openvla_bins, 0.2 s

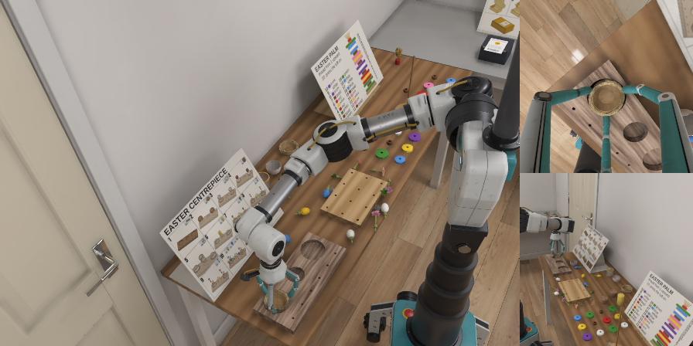R 52 388 1524, 10 70 70, 20 -71 68, 69, tips 0 -40 199, 36 21 200, -36 20 200. Base. Camera 1388, -10 -70 -70

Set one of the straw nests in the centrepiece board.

128 128 128 128 128 128 100 128 125 129 132 129 129 124 130 129 128 128 128
